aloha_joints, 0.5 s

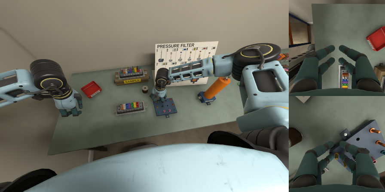R joints 92 40 -122 105 -97 60 16, 431 -165 35, 0 0 -100, -65 -76 0, 13, tips 19 -14 131, 19 15 131, -19 15 131, -19 -15 131. L joints 103 66 -104 133 -94 98 64, 360 267 201, 1 25 -97, 100 -3 0, 9, tips 19 12 131, 19 -12 131, -19 -13 131, -19 12 131. Torso joints 790. Base. Head -11 58. Camera 121 -12 615, 51 -10 -85, -19 -98 0
[1.794, 1.160, -1.813, 2.314, -1.644, 1.707, 1.114, 0.08, 0.019, 0.012, 0.131, 0.019, -0.012, 0.131, -0.019, -0.013, 0.131, -0.019, 0.012, 0.131, 1.605, 0.696, -2.124, 1.824, -1.689, 1.051, 0.285, 0.12, 0.019, -0.014, 0.131, 0.019, 0.015, 0.131, -0.019, 0.015, 0.131, -0.019, -0.015, 0.131, 0.790, 0.000, 0.000, 0.000, -0.190, 1.016]

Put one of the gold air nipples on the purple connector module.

[1.794, 1.160, -1.813, 2.314, -1.644, 1.707, 1.114, 0.08, 0.019, 0.012, 0.131, 0.019, -0.013, 0.131, -0.019, -0.013, 0.132, -0.019, 0.013, 0.131, 1.600, 0.695, -2.125, 1.821, -1.693, 1.046, 0.285, 0.00, 0.019, -0.005, 0.131, 0.019, 0.005, 0.131, -0.019, 0.007, 0.131, -0.019, -0.013, 0.131, 0.790, 0.000, 0.000, 0.000, -0.190, 1.016]
